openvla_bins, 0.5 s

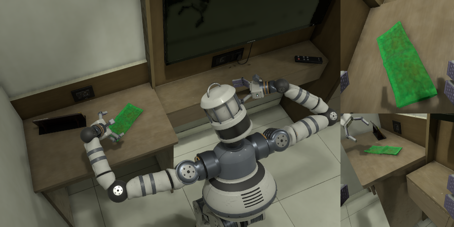R 305 -102 1601, -92 11 37, 18 -72 67, 120. L -280 52 1605, 29 -17 94, 54 84 -2, 120. Camera 1462, -1 -59 -81

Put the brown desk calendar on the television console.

128 128 128 128 128 128 255 131 96 134 102 143 66 255
